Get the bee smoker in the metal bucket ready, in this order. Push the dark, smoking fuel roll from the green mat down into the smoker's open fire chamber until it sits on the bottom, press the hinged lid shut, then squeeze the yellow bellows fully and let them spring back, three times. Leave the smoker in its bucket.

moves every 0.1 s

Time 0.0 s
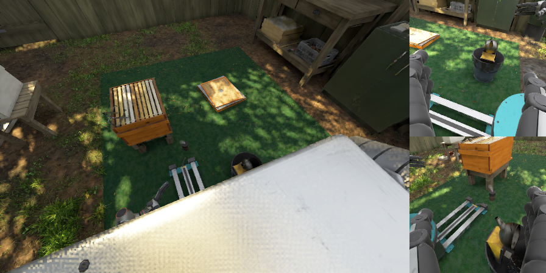C558 R594699312414522546548503588126t500425645i523574647m500574647r477574647e614619243 L453712284578516561562494422126t500576645i523426647m500426647r477426647e438640199

hold
B500500498
B500500491
B500500482
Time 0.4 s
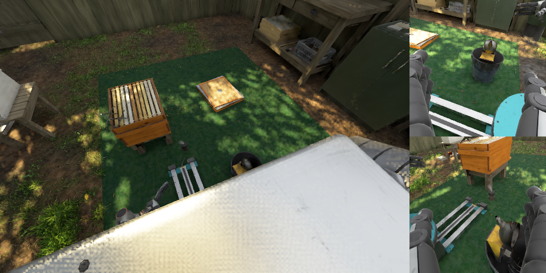C558 R594699312414522546548503588126t500425645i523574647m500574647r477574647e614619244 L453712284578516561562494422126t500576645i523426647m500426647r477426647e438640199

B500500473
B500500465
B500500457
B500500449
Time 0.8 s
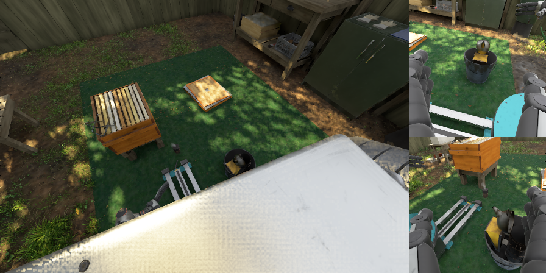C558 R594699312414522546548503588126t500425645i523574647m500574647r477574647e614619243 L453712284578516561562494422126t500576645i523426647m500426647r477426647e438640199

B500500443
B500500437
B500500432
B500500427
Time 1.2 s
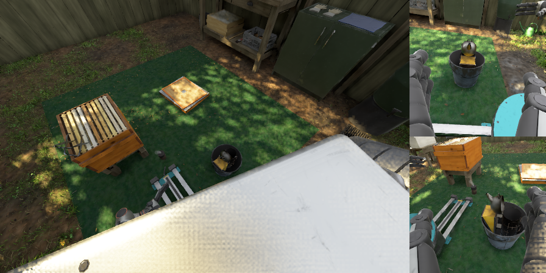C558 R594699312414522546547503588126t500425645i523574647m500574647r477574647e614619243 L453712284578516561562494422126t500576645i523426647m500426647r477426647e438640199

B500500424
B500500422
B500500420
B500500420
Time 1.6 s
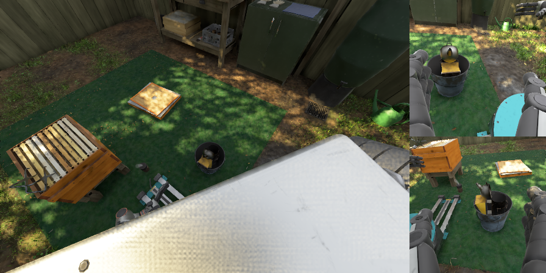C558 R594699312414522546547503588126t500425645i523574647m500574647r477574647e613619246 L453712284578516561562494422126t500576645i523426647m500426647r477426647e439640197

B500500420
B500500422
B500500425
B500500428
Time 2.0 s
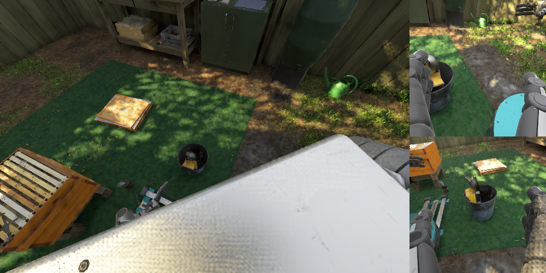C558 R594699312414522546547503588126t500425645i523574647m500574647r477574647e613619246 L453712284578516561562494422126t500576645i523426647m500426647r477426647e439640197

B500500432
B500500438
B500500444
B500500451
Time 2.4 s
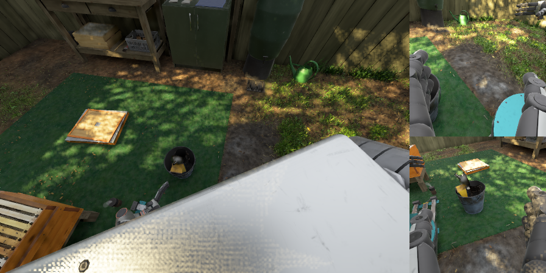C558 R594699312414522546548503588126t500425645i523574647m500574647r477574647e614619245 L453712284578516561562494422126t500576645i523426647m500426647r477426647e439640198

B500500458
B500500466
B500500475
B500500484
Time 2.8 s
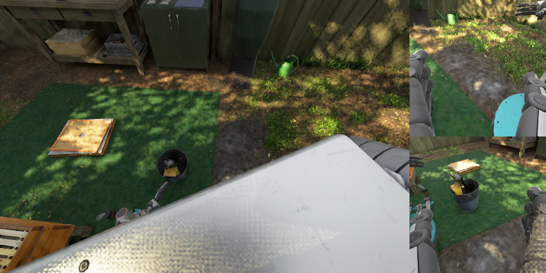C558 R594699312414522546548503588126t500425645i523574647m500574647r477574647e614619243 L453712284578516561562494422126t500576645i523426647m500426647r477426647e438640199

B500500492
hold
hold
L490499498498497500500t500499500i500501500m500501500r500501500
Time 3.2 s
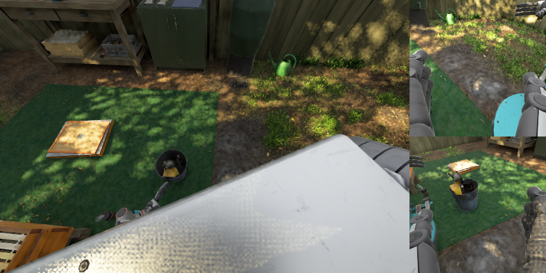C558 R594699312414522546548503588126t500425645i523574647m500574647r477574647e614619243 L452712284577516561563493422126t500576645i523426647m500426647r477426647e438639199

L479498495496493500500t500493500i500507500m500507500r500507500
L468498492494489500500t500488500i500512500m500512500r500512500
L459497490493486500500t500489500i500511500m500511500r500511500
L454495489492484500500t500490500i500511500m500511500r500511500
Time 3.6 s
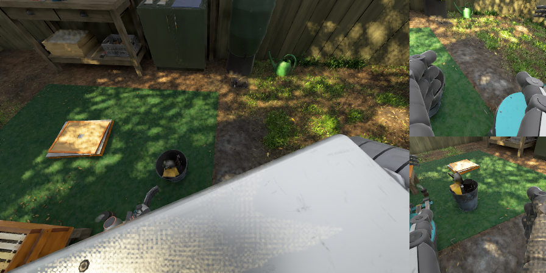C558 R594699312414522546548503588126t500425645i523574647m500574647r477574647e614619243 L436711280565523572576486436108t500564645i523438647m500438647r477438647e438638192

L452494488492484500500t500493500i500504500m500504500r500504500
L450494488492484500500t500494500i500504500m500504500r500504500
L449493489492484500500t500494500i500504500m500504500r500504500
L449492489492484500500t500500499
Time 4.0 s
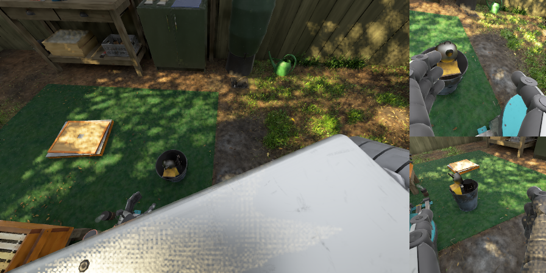C558 R594699312414522546548503588126t500425645i523574647m500574647r477574647e614619243 L414708275547533582588480458096t500557646i523444647m500444647r477444647e437635184

L450492489492485500500t500499499i500503500m500503500r500503500
L450492489492485501500t500499500
L450492489492485501500t500497500i500502500m500502500r500502500
L450491489493485500500t500499500i500501500m500501500r500501500
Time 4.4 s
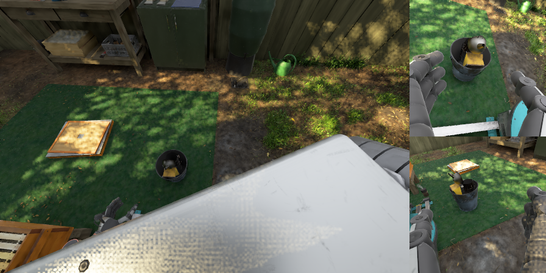C558 R594699312414522546548503588126t500425645i523574647m500574647r477574647e614619243 L391705270527544586595476482093t500557645i523446647m500446647r477446647e434633178

L449491489492485500500t500497500i500502500m500502500r500502500e495498497
L450492489492485501500t500491500i500505500m500505500r500505500
L451492490492484501500t500499500i500499500m500499500r500499500
L450491490492484500500t500501500i500498500m500498500r500498500
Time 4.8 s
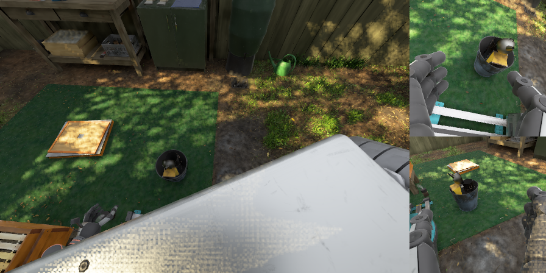C558 R594700312414522546548503588126t500425645i523574647m500574647r477574647e614619243 L368701265507554584597476507087t500552645i523448647m500448647r477448647e431632177

L449490490492484500500
L451491491491484501500
L453492491491484501500
L454492491491484501500
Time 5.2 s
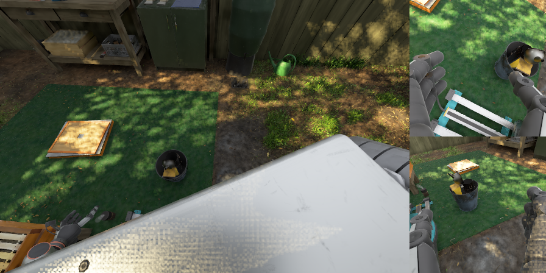C558 R594700312414522546548503588126t500425645i523574647m500574647r477574647e614619243 L346697260488564575592478533091t500555645i523446647m500446647r477446647e426633179

L455492492491484501500
L458493492491484500500e494508522
L460494493491484500500e494509526
L464496493491483501500e493507526
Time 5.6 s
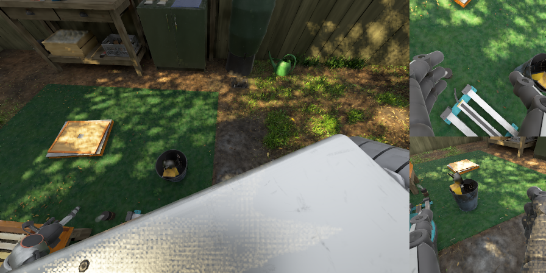C558 R594699312414522546548503588126t500425645i523574647m500574647r477574647e614619243 L326694256471573561581484557091t500555645i523446647m500446647r477446647e421635187

L467496494491484501500e493506528
L470497496491484500500e493507531
L472498496490484500500
L476500497490485500500
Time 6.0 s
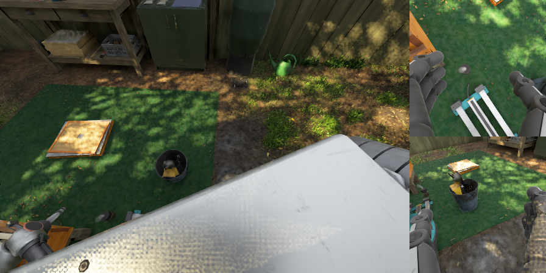C558 R594699312414522546548503588126t500425645i523574647m500574647r477574647e614619243 L313693253458580543565493576091t500555645i523446647m500446647r477446647e418638199

L479501498492486501500
L483503498494489501500
L486506498496494500500
L492505499498497500500
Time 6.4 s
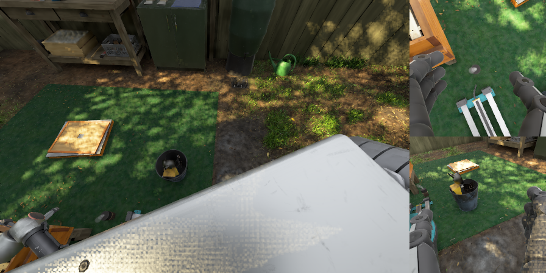C558 R594699312414522546548503588126t500425645i523574647m500574647r477574647e614619243 L306694252453583531554499584091t500555645i523446647m500446647r477446647e414638209

hold
L500500500499500500500
hold
hold
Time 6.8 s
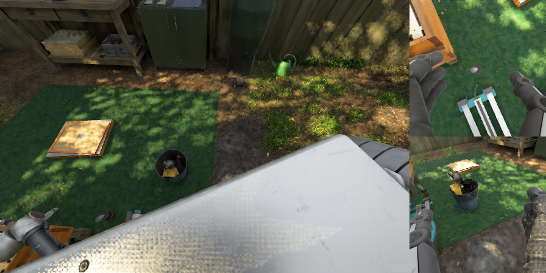C558 R594699312414522546548503588126t500425645i523574647m500574647r477574647e614619243 L305694252453583530553500585091t500555645i523446647m500446647r477446647e413638210

R500502500 L500502501
R500505500e500505500 L501505501e500504499
R500508500e500508499 L501508500e500509499
R500511500e501511498 L500510499e500512499
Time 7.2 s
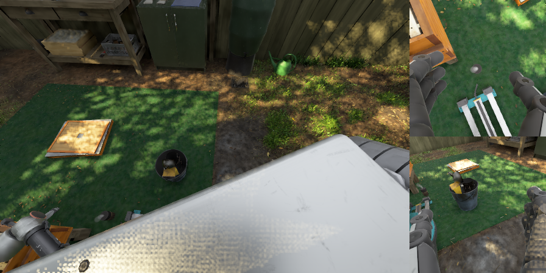C558 R594700312414522546548503588126t500425645i523574647m500574647r477574647e614618243 L305694252453583530553500585091t500555645i523446647m500446647r477446647e413637209

R500513500e500514499 L500513500e500514500
R500516500e500517499 L500517500e500517500
R500520500e500520501 L500520500e500519500
R500523500e499522503 L500523500e500520501
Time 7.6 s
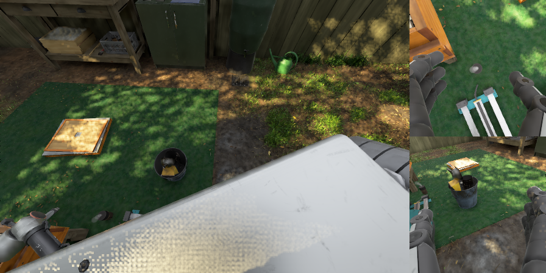C558 R594700312414522546548503588126t500425645i523574647m500574647r477574647e614618243 L305695252453583530554500584091t500555645i523446647m500446647r477446647e413637209

R500525500e498523505 L500525500e500520501
R500524500e499522503 L500523500e500520501
R500521500e500521501 L500521500e500520500
R500520500e500520500 L500520500e500520500
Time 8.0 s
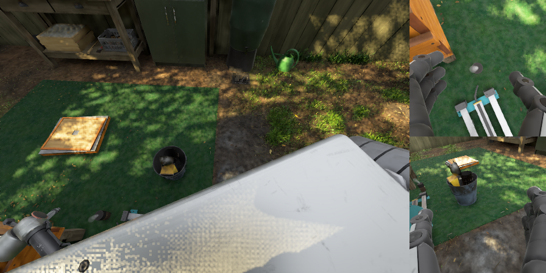C558 R594701312414522546548503588126t500425645i523574647m500574647r477574647e613619245 L305696252453583530554500584091t500555645i523446647m500446647r477446647e413637210

R500520500e500520499 L500519500e500520500
R500520500e501520499 L500520500e500520500
R500520500e501520500 L500521500e500520500
R500519500e501519499 L500519500e500520500
